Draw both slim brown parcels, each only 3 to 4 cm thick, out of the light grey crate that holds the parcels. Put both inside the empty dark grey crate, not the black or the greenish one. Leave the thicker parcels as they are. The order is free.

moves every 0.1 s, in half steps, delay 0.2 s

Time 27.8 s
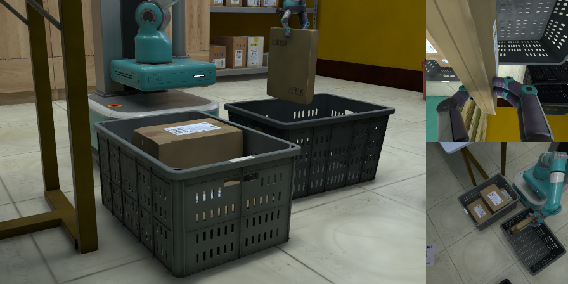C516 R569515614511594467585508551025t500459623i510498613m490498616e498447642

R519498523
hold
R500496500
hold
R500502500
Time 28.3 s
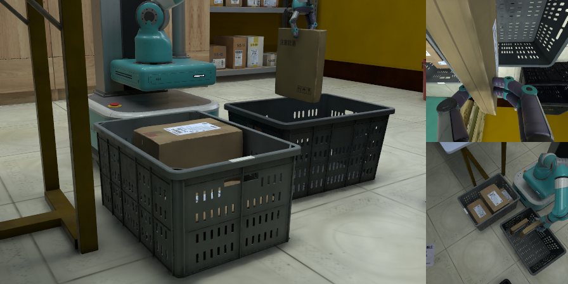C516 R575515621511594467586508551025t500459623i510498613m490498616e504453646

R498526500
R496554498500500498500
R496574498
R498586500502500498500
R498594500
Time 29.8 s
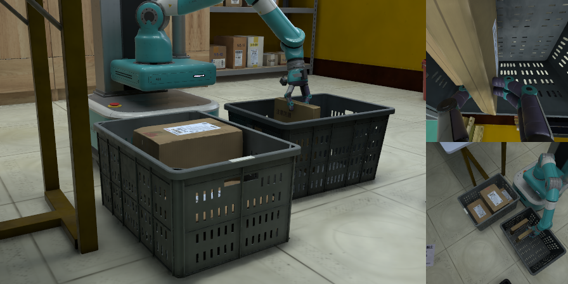C516 R575574621513594468586506551025t500459623i510498613m490498616e518477644

R500524500
R500510502
hold
R500496500
hold
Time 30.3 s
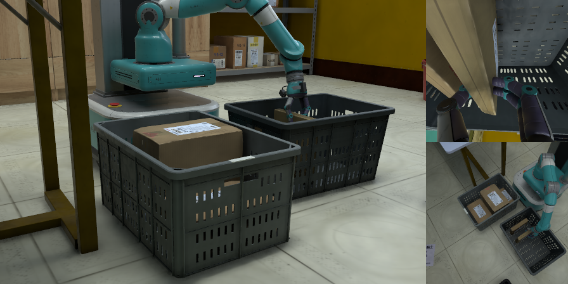C516 R575584621513594468586506551025t500459623i510498613m490498616e520485643

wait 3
R500498502
hold
R500498500
hold
hold
R498502500t500515499i500491493m500491494
R498500498t500501500i500499500m500499500
Rt500499500i500501500m500501500
R498496498t500497500i500503501m500502500
R496490498t500497500i500503500m500503500
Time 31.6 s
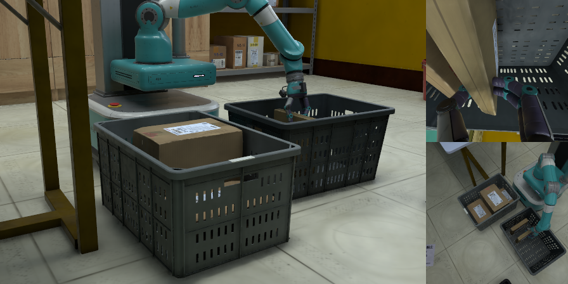C516 R575584621513594468586506551026t500458623i510499613m490499616e520485643

R498482500t500493500i500516505m500515503
R498462500t500485500i500536509m500538506
R500438500t500483500i500543509m500544506
R500418500i500534505m500536503
R500408500t500495499i500521501m500521500
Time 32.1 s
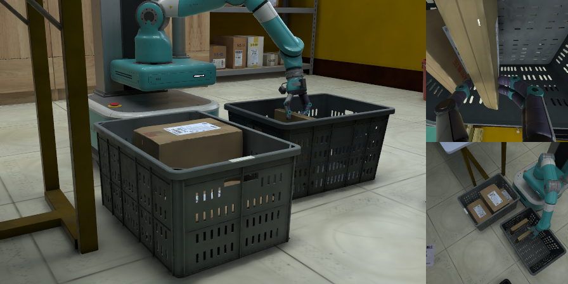C516 R574580620513594468586506551050t500449623i510514619m490514620e519481643

R500408500t500502499i500510499m500510499
R500414500t500505499i500506499
R500428500t500507500
R500446500t500507500
R500470500m500501500
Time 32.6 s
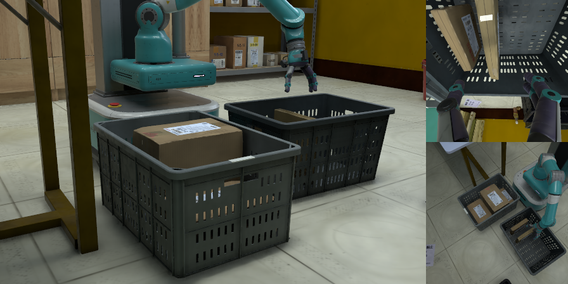C516 R574556620513594468586505551095t500440622i510550623m490550623e513465644

Rt500503500
hold
hold
hold
hold
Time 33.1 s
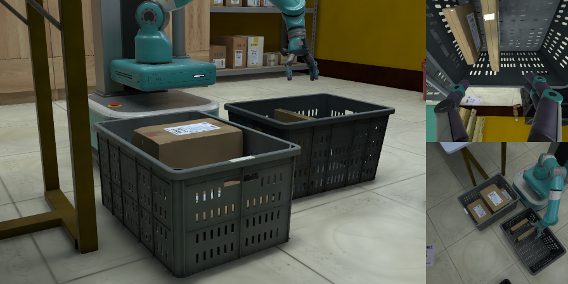C516 R574548620513594468586506551090t500447622i510551623m490551623e510462644

hold
hold
hold
hold
hold
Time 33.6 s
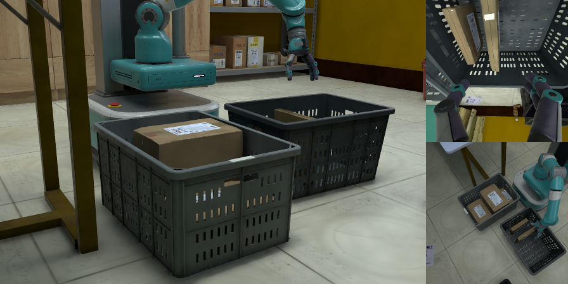C516 R574549620513594468586506551089t500448622i510551623m490551623e511462644

done
